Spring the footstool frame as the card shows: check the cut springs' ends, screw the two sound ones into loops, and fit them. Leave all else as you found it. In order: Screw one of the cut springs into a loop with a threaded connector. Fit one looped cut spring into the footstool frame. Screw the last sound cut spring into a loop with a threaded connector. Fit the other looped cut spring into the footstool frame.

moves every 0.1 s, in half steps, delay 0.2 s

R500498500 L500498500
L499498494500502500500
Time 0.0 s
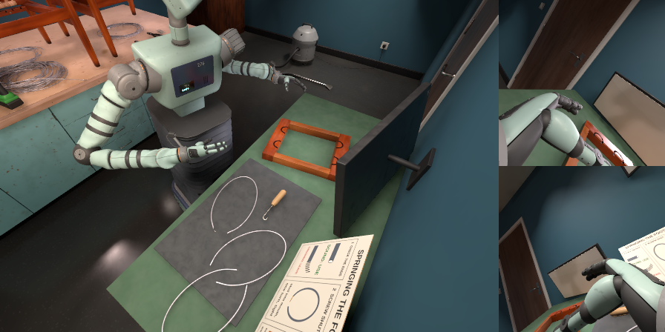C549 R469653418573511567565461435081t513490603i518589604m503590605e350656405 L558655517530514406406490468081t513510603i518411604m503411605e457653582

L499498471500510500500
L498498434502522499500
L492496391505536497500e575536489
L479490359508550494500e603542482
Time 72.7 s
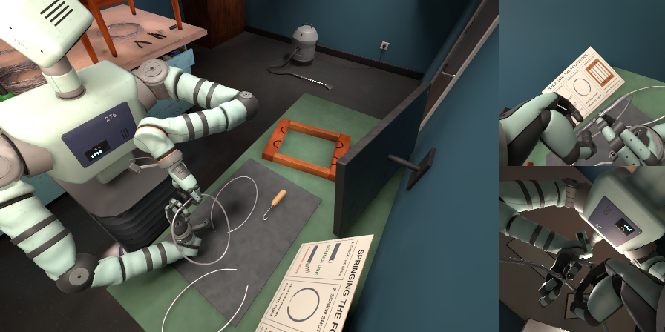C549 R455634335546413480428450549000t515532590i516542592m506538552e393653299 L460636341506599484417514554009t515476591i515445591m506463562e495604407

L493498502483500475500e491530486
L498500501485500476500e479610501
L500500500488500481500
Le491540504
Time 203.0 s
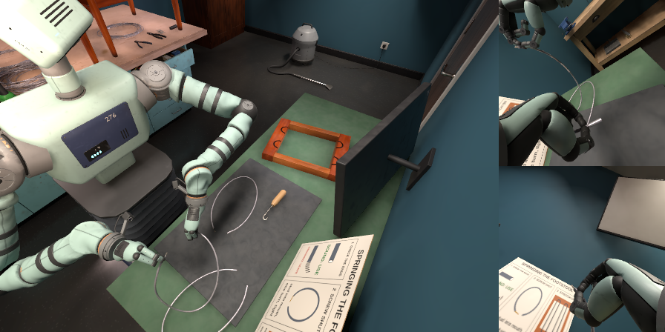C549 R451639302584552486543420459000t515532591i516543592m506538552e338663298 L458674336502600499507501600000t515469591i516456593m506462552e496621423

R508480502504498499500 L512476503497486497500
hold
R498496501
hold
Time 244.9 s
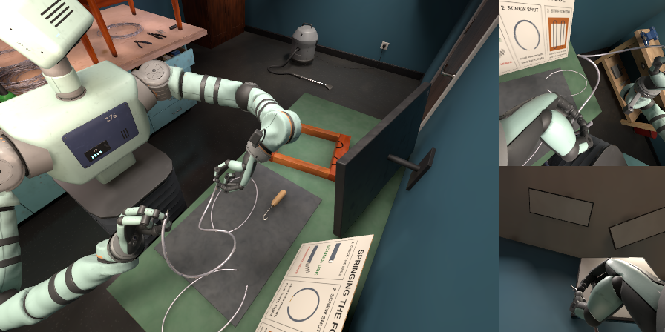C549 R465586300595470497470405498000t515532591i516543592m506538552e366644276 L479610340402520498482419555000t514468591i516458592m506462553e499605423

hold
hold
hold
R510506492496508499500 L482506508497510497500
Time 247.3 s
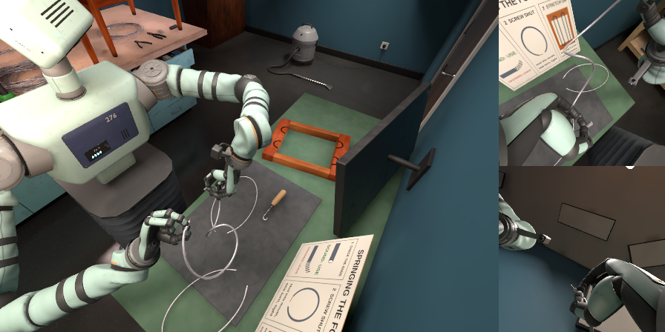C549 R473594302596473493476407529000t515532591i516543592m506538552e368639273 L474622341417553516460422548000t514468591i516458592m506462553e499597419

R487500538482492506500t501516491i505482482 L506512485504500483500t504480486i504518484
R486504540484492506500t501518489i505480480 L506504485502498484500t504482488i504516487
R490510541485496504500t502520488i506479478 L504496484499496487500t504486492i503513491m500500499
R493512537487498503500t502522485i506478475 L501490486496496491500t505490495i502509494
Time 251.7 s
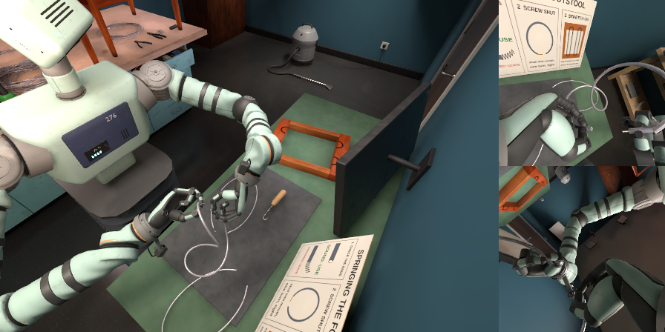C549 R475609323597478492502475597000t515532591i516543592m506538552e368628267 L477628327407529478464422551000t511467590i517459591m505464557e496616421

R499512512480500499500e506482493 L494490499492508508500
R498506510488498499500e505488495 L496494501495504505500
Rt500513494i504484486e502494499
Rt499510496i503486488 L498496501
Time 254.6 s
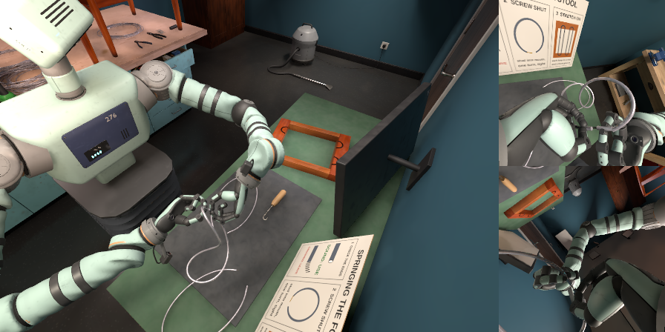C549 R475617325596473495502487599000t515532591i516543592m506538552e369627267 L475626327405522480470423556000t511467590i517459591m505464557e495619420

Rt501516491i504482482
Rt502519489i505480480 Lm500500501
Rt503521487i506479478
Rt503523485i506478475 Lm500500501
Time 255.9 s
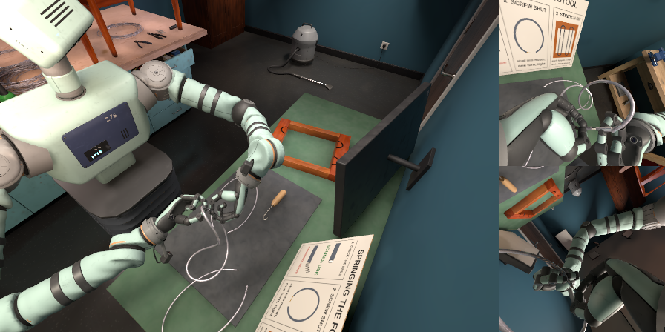C549 R475617325596473495502487599000t515532591i516543592m506538552e369627267 L475626327405522480471423556000t511467590i516459592m505464559e495619420

Rt500505498i502491492
Ri502491493
Rm500500501
Ri502492493
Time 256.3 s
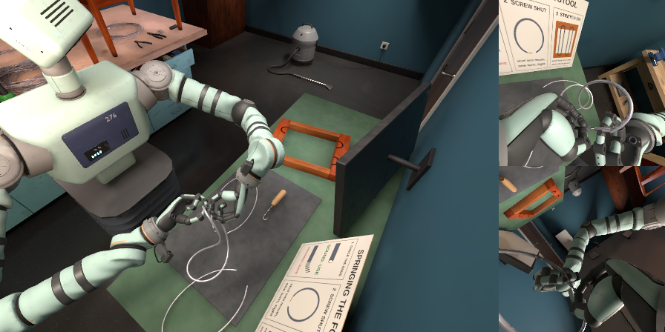C549 R476617326596473495502487599000t515531591i516543592m506538552e370628268 L475626327405522480470423556000t511467590i516459592m505464559e495619420

hold
Ri502492494
hold
hold
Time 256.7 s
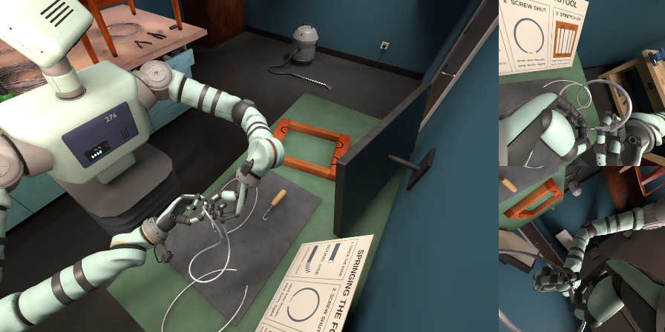C549 R476617326596473495502487599000t515531591i516543592m506538553e370628268 L475626327405522480470423556000t511467590i516459592m505464559e495619420

R499498504
R499500504
R499502504
hold
R500498502
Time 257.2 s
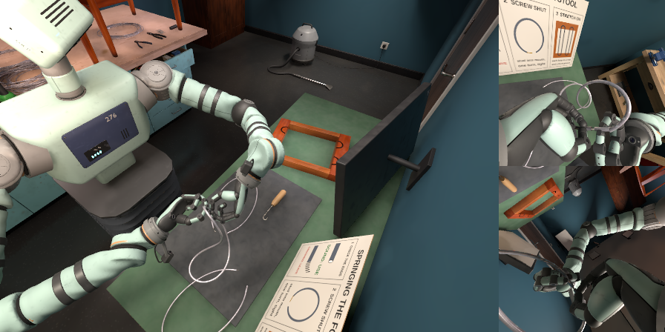C549 R476618326596473495502487599000t515531591i516543592m506538553e370628268 L475626327405522480470423556000t511467590i516459592m505464559e495619420

hold
hold
hold
hold
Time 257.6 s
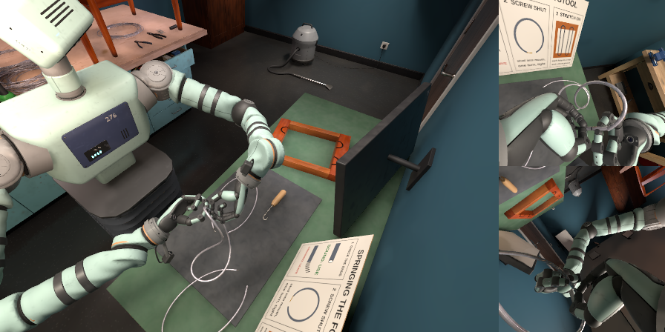C549 R476618326596473495502487599000t515531591i516543592m506538553e370628268 L475626327405522480470423556000t511467590i516459592m505464559e495619420

hold
R499498504i502491493
R499500504t500508497i502490492
hold
Rt500509496i502490492
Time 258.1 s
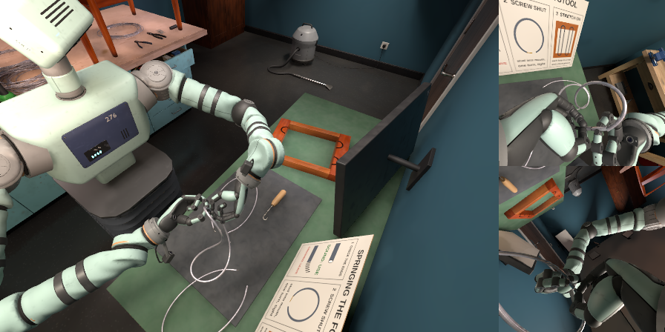C549 R476618326596473495502487599000t515531591i516543592m506538553e370628268 L475626327405522480470423556000t511467590i516459592m505464559e495619420

hold
hold
hold
hold
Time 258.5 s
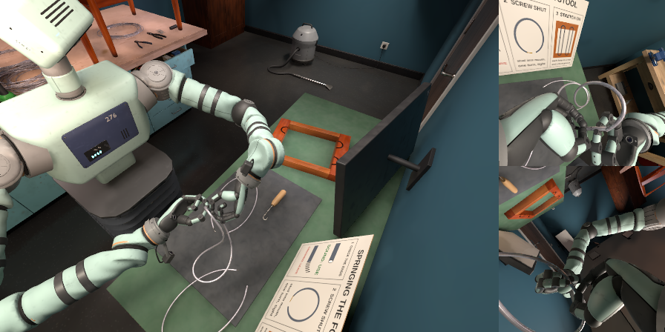C549 R476619326596473495502487599000t515531591i516543592m506538553e370628268 L475626327405522480470423556000t511467590i516459592m505464559e495619420

hold
R504484499508500502500 L502484499494492499500
R510474494516500504500 L507474498489484495500
R512476495519500507500i502489491 L508476500487480493500
R512480495520498509500i502490492 L510480500487480493500
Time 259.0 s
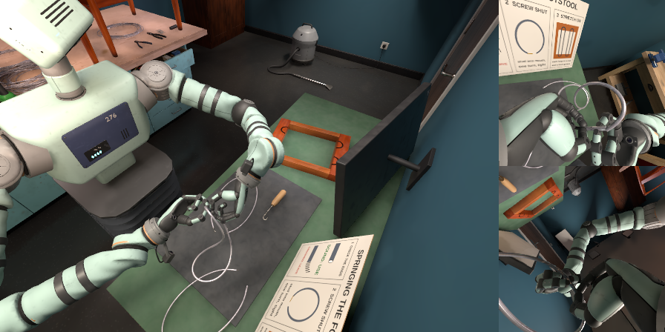C549 R477617325596474494502485599000t515531591i516543592m506538553e370628268 L476625326405522477469424557000t511467590i516459592m505464559e495620420

R513484497520498511500 L510486500487480495500
R513488497519498515500 L508490500488478497500
R513492497517496516500 L508494502490480500500
R513494499516496518500 L505496503490482500500t503495498
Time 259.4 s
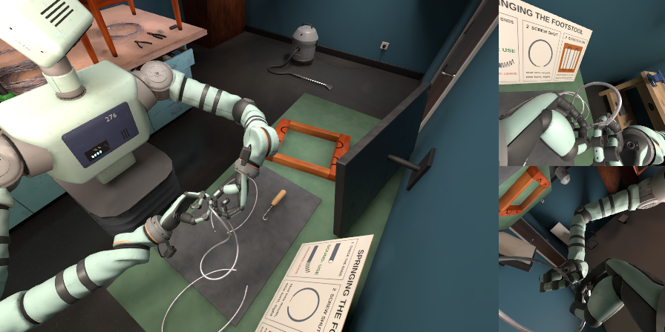C549 R480614324598482492502470595000t515531591i516543592m506538553e372629269 L479621325411524460456432558000t512467591i516458592m505464559e495622425

R512496501514496520500 L505498503492482500500i501505497
R510500500511496521500e514484495 L505502503494482501500
R512502501509496523500e514472491 L505504503494484501500
R512504503507496522500 L505506503494484501500
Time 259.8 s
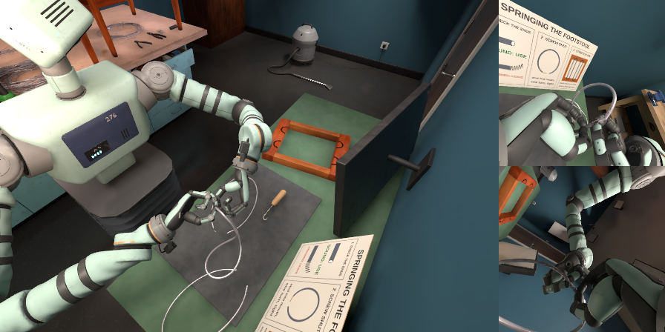C549 R483614323600500495505458591000t515531591i516543592m506538553e375627269 L481621325420520444446436555000t512468591i516458592m505464559e494627431

R509504504505496524500 L503506505495484505500
R507504504505496524500t501509496i502489491 L501506506498486508500
R507504504505498524500t502511495i503487490 L501506506502486511500
R507506504502498525500t501510495i502488490 L499506504505486514500
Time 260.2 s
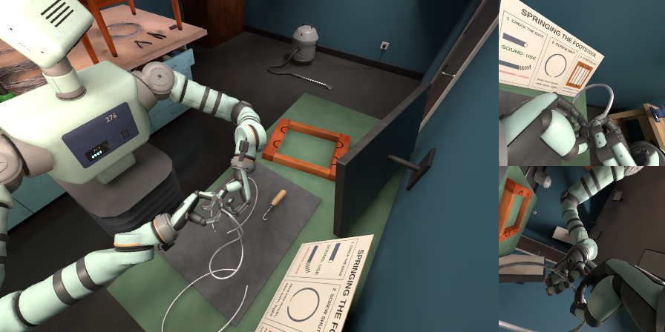C549 R486616323599516498509455589000t515531591i516543592m506538553e378618266 L483623325426517435441437551000t513468591i516458592m505464559e492631434

R507506504500498525500t501509496i502489491 L499506504506486516500i501506496m500500499e492516500
R505506505500498525500t501508496i502490492 L497508503504486515500t501494497i501507495
R503506505500498527500 L495506503504488515500
R503504503498498524500t501510495i502488490 L495504503503490515500t501493497i501508495
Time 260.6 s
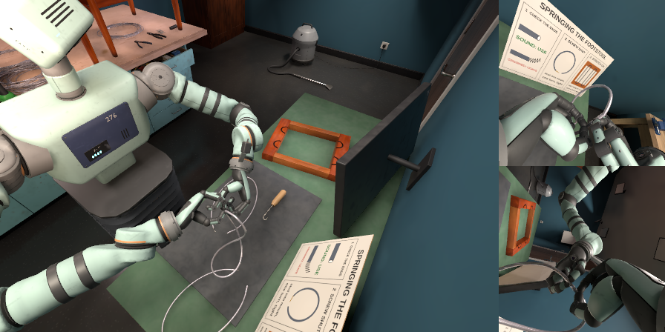C549 R488619324594534500516456588000t515531591i516543592m506538553e381604265 L484625326432511428443430542000t513468591i516458592m505464559e491634435

R501502502499498514500t502512494i503487489 L496502501502494511500t501492496i501508494
Rt501510496i502488491 Li501509494
R498496500t501509496i502489491 Lt502491495i502509493
Rt501510496 Li502510493
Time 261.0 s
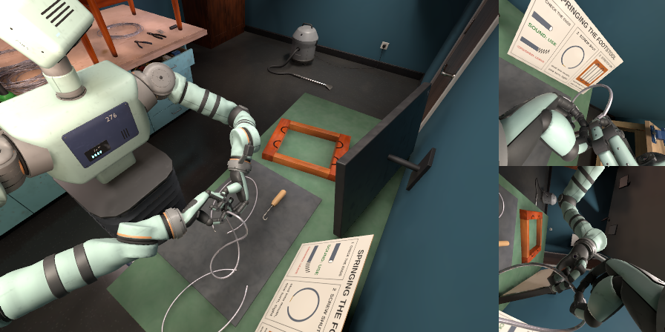C549 R489621324587549502521459589000t515531590i516543592m506538553e384593266 L484626326437506423448423537000t513468591i517458592m505464558e489636436

Rt501512494i503487489 Lt503490495
Rt501514493i503485488 Lt503489494
Rt502515492i504484486 Lt503488494i502511492m500499499
Rt502517491i504483485
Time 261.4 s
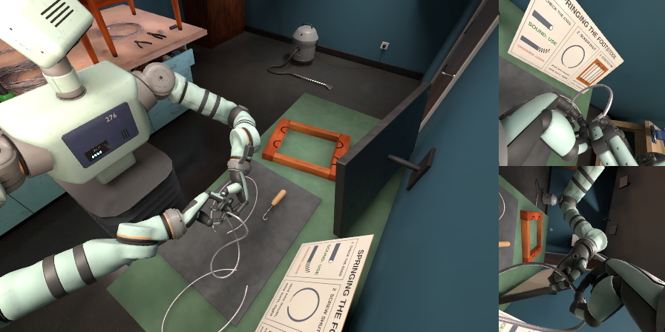C549 R488621324587549502521459589000t515532590i516543592m506538553e384593266 L484626326437506423448423537000t513468591i516458592m505464558e489636436

Rt502518490i504482484 Lt504487493i503512491
R499496506497506505500t504522485i506479479
R500496508491514512500t504523485i506478478 Lt504486492i503513490
R500496508486520515500t504523484i506478477
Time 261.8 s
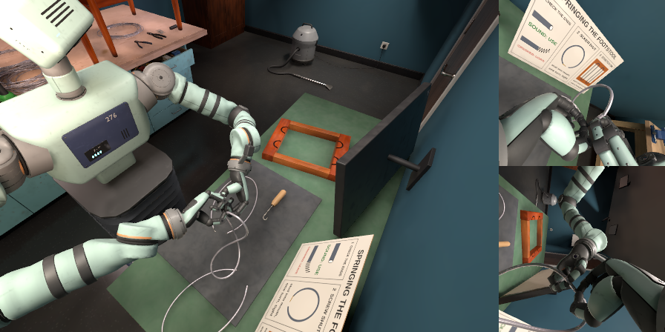C549 R488621324587549501522459589000t515532590i516543592m506538553e385588266 L484626326437506423448423537000t513467591i516458592m505463557e489636436

R501496506485522519500
R500496500488520516500 Lt503490495i502510493
Rt504521486 Lt502493497i501507496
Lt502496498i501505497m500500501
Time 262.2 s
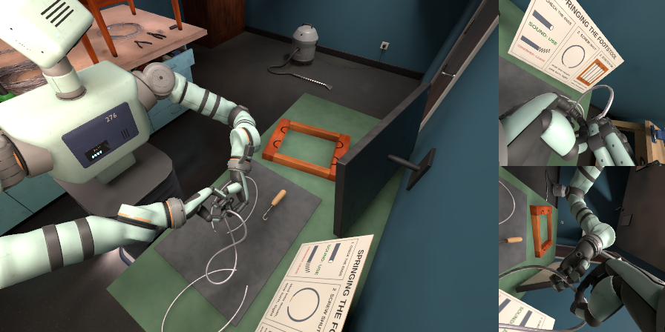C549 R489621325581557487536470588000t515533590i516542592m506538553e391568274 L484626326437506423448423537000t513467590i516458592m505463557e489636436

Rt504520487i506479478
Rt503517490i505481481
Rt503515492i505483484m500499501 Lm500500502
Rt502512494i504485486
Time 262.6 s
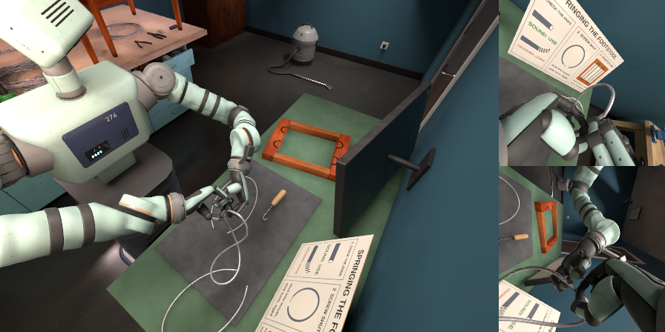C549 R489621324578559481541473587000t515533589i516542592m506538553e392563277 L484626326437506423448423537000t513467591i517458592m505463557e489636436

R498496501498500500500t502509496i503487489m500499502
R498498500t501506498i502489491m500500502
Rt501503500i502492493m500500503
Rt500502500i501494495m500500503
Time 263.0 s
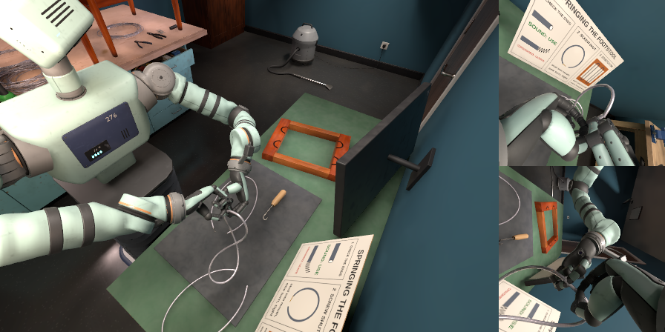C549 R488621324578559481541474587000t515533589i516542592m506537554e392562277 L484626326437506423448423537000t513468591i516457592m505463559e489636436

Rm500499503
hold
Lt502495498i501507496
Lt502494497m500500499
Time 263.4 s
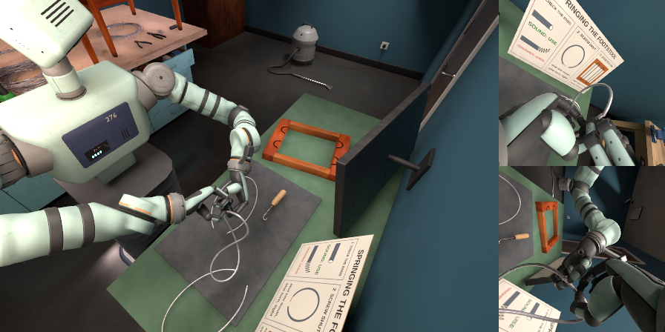C549 R489621324578559481541474587000t515532590i518543592m506537557e392562277 L484626326437506423448423537000t513468591i516457592m505463559e489636436

Lt502493497i501508495m500500498
Lt502492496i499508494
Rt500503499 Li499509494
Lt503491495i501510493
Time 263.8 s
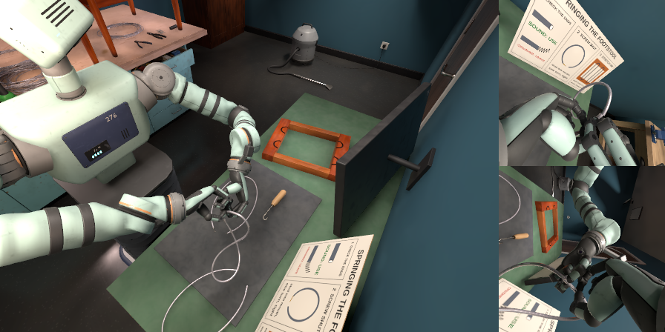C549 R489621324578559481541474587000t515532590i519543592m506536558e392562277 L483626326437506423448423537000t514468591i518458592m505463558e489636436

Lt503490495m500500499
Lt503490494i502511492
Lt503489494m500500498
Li502512491m500500498
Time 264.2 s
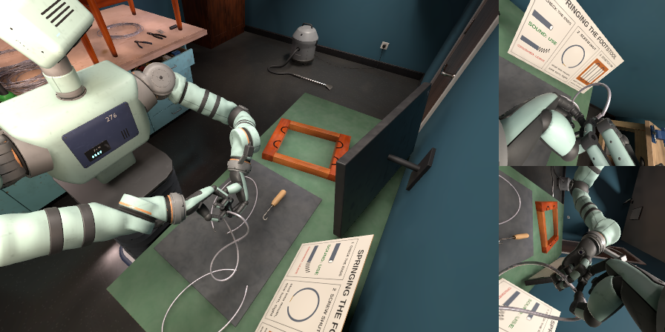C549 R489621324578559481541474587000t515532590i519542592m506536558e392562277 L483626326437506423448423537000t513468591i517457593m505463557e489636436

Lt504488493m500500498
Li503513490m500500498
R502498500499498506500 L500498500499498504500t504487492i503514489
R508502500499494514500 L504502499499494512500t503487493i503513490m500499499
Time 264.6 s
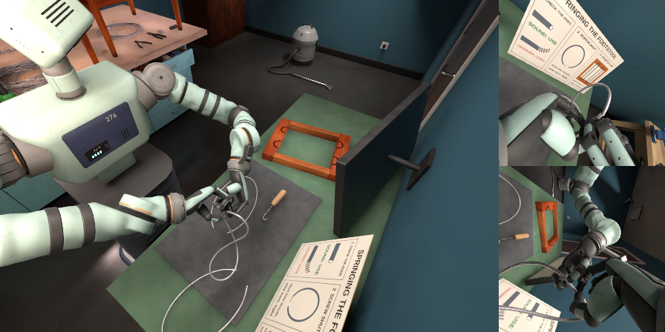C549 R489621324578559481541474587000t515531590i519542592m506536558e392562277 L483626326437506423448423537000t513468591i516457593m505463555e489636436

R510504500497492520500 L506504499497490520500m500499499
R510504500496492524500 L504504499497490522500t503488493
R508502502496492524500 L502502500497492520500
R506500501495492521500 L500500500497492522500
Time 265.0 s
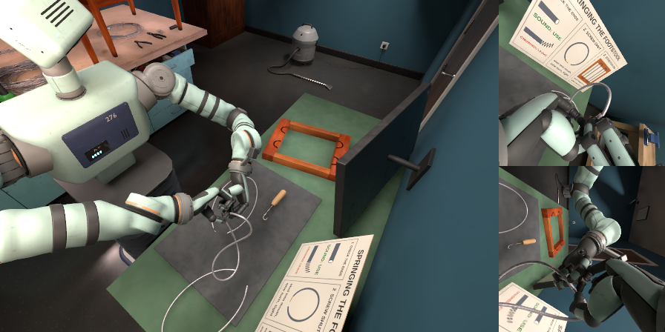C549 R491622324572568483540480589000t516531590i519542592m506536558e394561279 L485627326441497419455418535000t513467591i516457593m505462553e488639436

R502498500493494521500 L496498499495494521500
R500496500492496523500 L494496499493496521500
R500498502490496522500 L494496501493496521500
R498498501490496522500e522486530 L494498501493496521500
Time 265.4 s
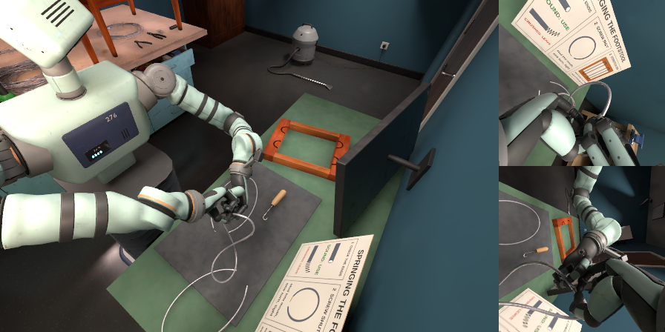C549 R492623324560579484538490592000t516531590i519542592m506536558e397557284 L485627325447485417468413536000t513467591i516457592m505462553e485644436

R496496501490498522500t501505499i499494496 L492496498491496520500
R496496499489498522500 L490496498491496520500
R494496501487498519500 L488496497489496520500
R491498502487498519500 L488496497489498520500
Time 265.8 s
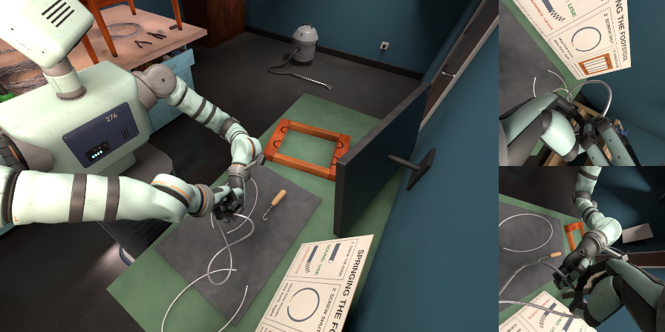C549 R491624324545587479536504593000t516531591i519543592m506536558e401552292 L484627325453471416481411541000t513467591i516458592m505462553e480649435

R491496502487498519500 L488494499488498518500
R490498500485498519500 L488496499488498518500
R489498502483498519500t500505498 L486496499487498519500t504486491i504515488
R487498501483496519500m500500501 L484494498485496519500t503487492i503514489e458532486
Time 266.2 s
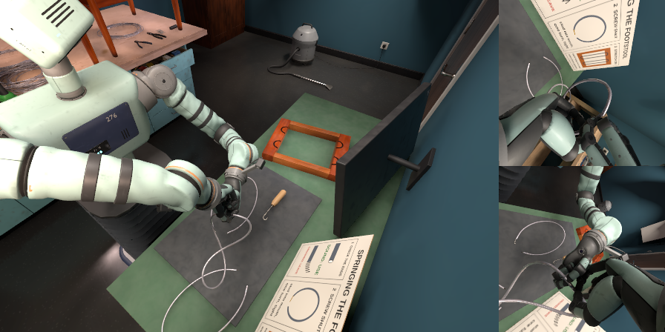C549 R490624324532590471532518593000t516531591i520543593m506536558e405549300 L482626324461457419493413549000t513467591i516458592m505462553e474655434

R487496501483496519500 L484494498486496517500t503487493i503513490
R487494501483496519500t500506497i497493494 L486492497484496515500t503488493
R487494501482496516500i498492494 L486490499484496515500
R489492503480494514500t501507496 L486490499484496515500
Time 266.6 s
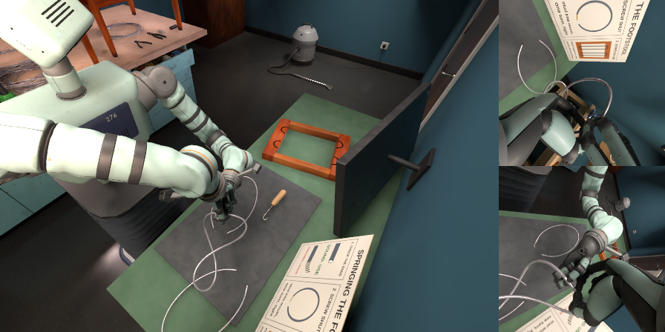C549 R488624323520590460526534590000t517531591i520543593m506536559e409546308 L480625324470443423504419558000t513467591i516458592m505462553e466662431

R491488504480494514500i499491493m500500499 L488486499483494512500
R493486504481494512500i501492494 L488482499481492512500t503489494i503512491
R492482506479492509500t501508497i501493495e511502521 L488478499481492510500e473512491
R492478506479490509500t501508496i501492495 L490476500482492508500t503488494e486506499
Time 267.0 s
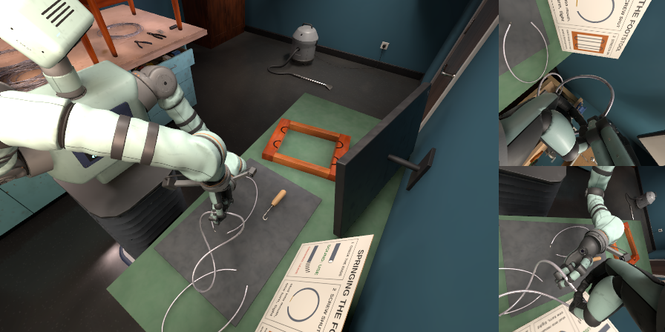C549 R485622324512585448518550585000t516531591i516543592m506536559e412545317 L478622324480431431509428569000t513467590i516458592m505462553e457667429

R494474507480490507500t501509496i501491494 L492474500482490508500e488504497
R496470507478490507500i500490492e506500524 L495470503480490507500i503512490e491504496
R496476507485492504500t501510495m500501499e505504512 L495474503485492504500t503487492i503513489e495502495
R497488503493496502500t501511494i502490493m500501498e503504505 L496486501t504485491i504515488
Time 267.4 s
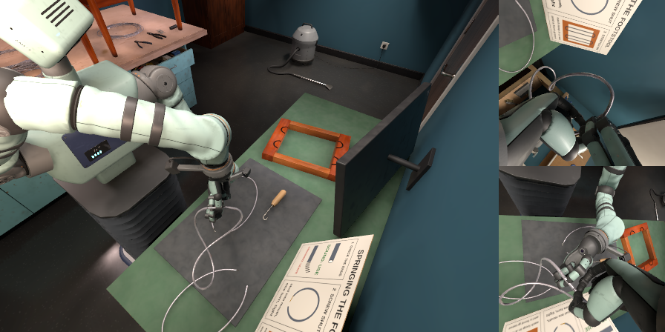C549 R485617324511576436508564577000t517531591i517542592m506536558e413544323 L477617324490420441508440579000t513467591i516458592m505462553e452669428

Lt503488493i503512490
Rt501512493i502489492m500500498
Rm500500498
Ri502489492m500500498 Li503512491
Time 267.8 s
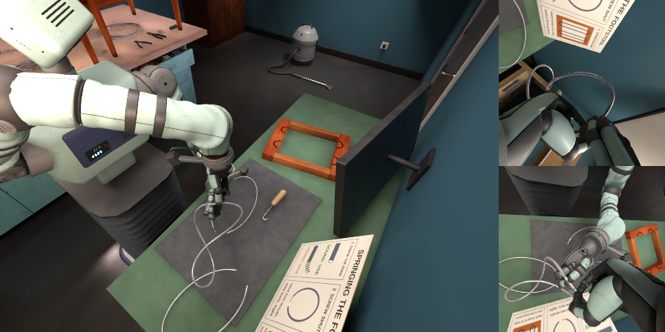C549 R484615325511573432504568573000t517531591i516542592m506537556e413544325 L477614324493417444507444582000t513467591i516458592m505462553e452669427

Rm500500498
R494496499 L494496499
hold
R496498499
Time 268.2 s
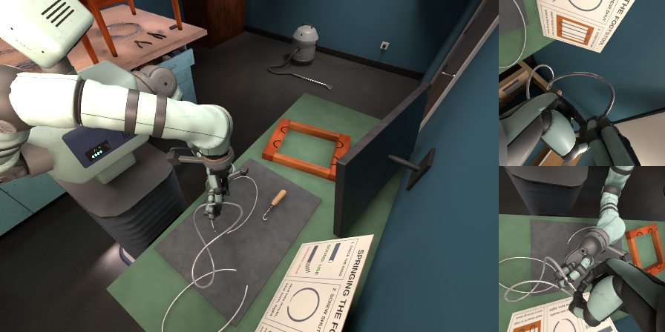C549 R484615325511573432505568574000t517531591i516542592m506537554e413544325 L477614324492417444507444582000t513467591i516458592m505462553e452669427

L496496499
hold
hold
Lt503487493i503513490
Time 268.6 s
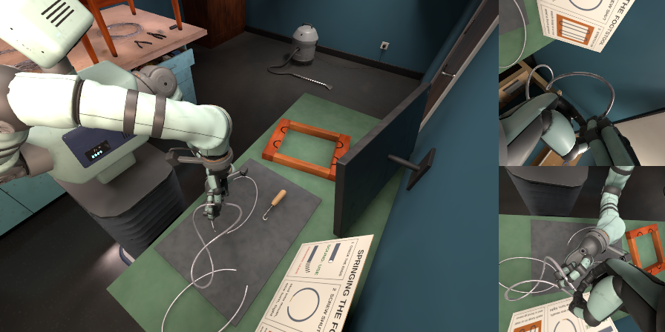C549 R484615325511573432505568574000t517531591i516542592m506537554e413544324 L477614324492417444507444582000t513468591i516458592m505462553e452669427

Lt504484491i504515488
Lt504482488i504517485
Lt505480486i505518483
Lt505478484i505520481
Li505519482
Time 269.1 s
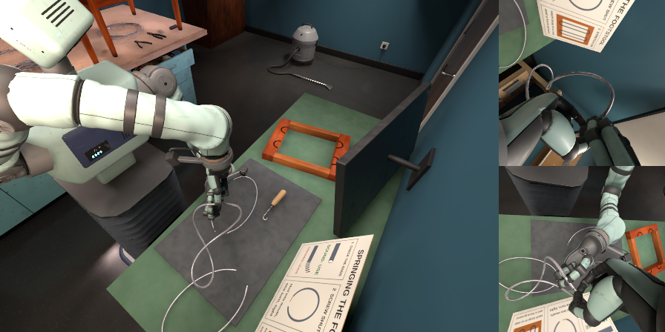C549 R484615325511573432505568574000t517531591i516542592m506537554e413544324 L477614324492417444507444582000t513468591i516458592m505462553e452669427

Lt504482488i504516486m500500499
Lt503484490i503515488
Lt504482488i504516486
Lt504480486i504518484
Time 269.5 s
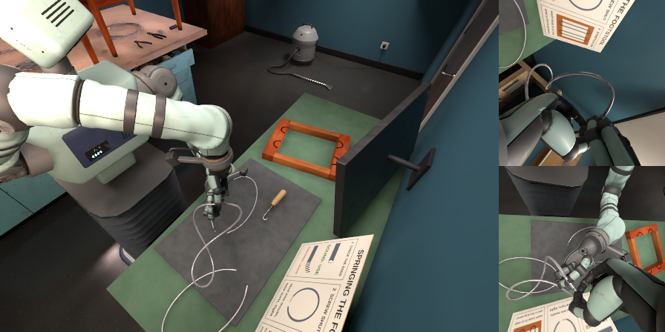C549 R484615325511573432505568574000t517531591i516542592m506537554e413544324 L477614324492417444507444582000t513467591i516458591m505462553e452669427

Li504518485
Lt503484490i503515488
Lt504482488i504516486
Lt504480486i504518484
Lt504482488i504516486
Lt504480486i504518484
Rt500512493m500501499 Lt505478484i505520482
Lt506476482i506521480
hold
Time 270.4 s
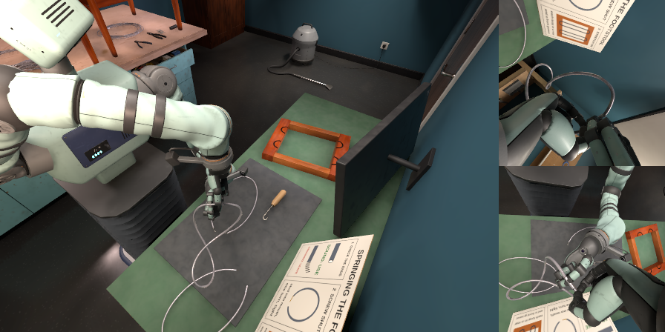C549 R484615325511573432505568574000t517531591i516542592m506537553e413544324 L477614324492417444507444582000t513467591i516458591m505462552e452669427

hold
L494496501
Le507496504
Rt500514491i503487489 L494496501
Rt501517490i504485488 Lt505480485i505519484m500500501
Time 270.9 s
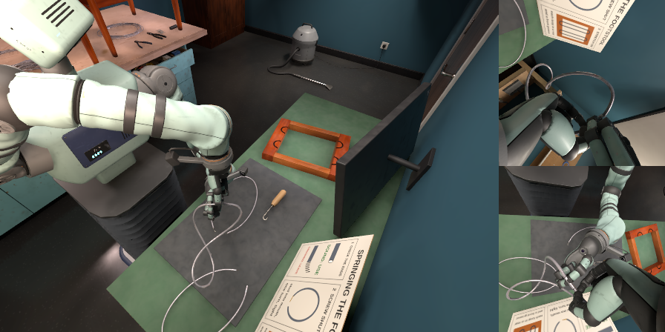C549 R484615325511573432504568574000t517532591i516542592m506538553e413544324 L477614324493417444507444582000t513467591i516458591m505462552e451669427

Rt501519488i504483486 Lt504482487i504517486
Rt502521486i505481483 Lt503484490i503514489m500501502
Rt502522484i505480481 Lt503487492i503512491m500501502
Rt503523483i506479480 Lt502490494i502510494m500501503
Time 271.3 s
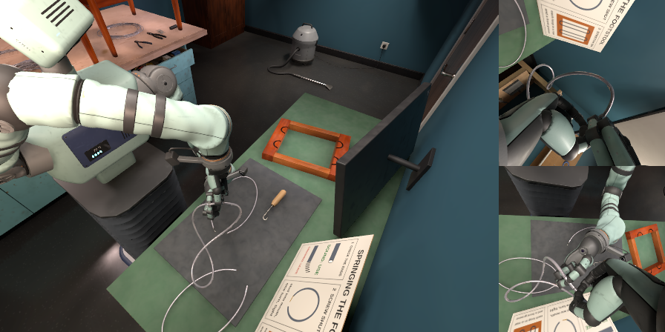C549 R484615325511573432504568574000t516532590i516542592m506538553e413544324 L476614324492417444507444582000t513467591i516458591m505462553e452669428

Rt502522483 Lt502493496i501507496
Rt502520486i505481483 Lt502495497i501505497m500500503
Rt501517489i504483486m500500501
Rt501515491i504485488 Lt501495497m500500503
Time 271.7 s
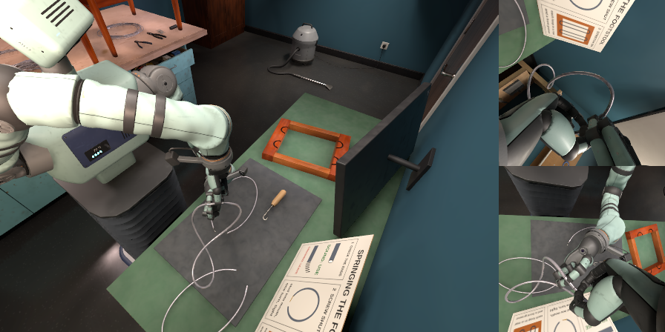C549 R484615325511573432504568574000t516533590i516542592m506538553e413544324 L476614324492417444507444582000t513467591i516458592m505463555e452669428

Rt500512493i503488491m500499502
Rt499509495i502490493m500499502
Rt499506497i502493495m500499503 Li501505497
Rt498503498i501495497m499500503 Lt500497499i500502499
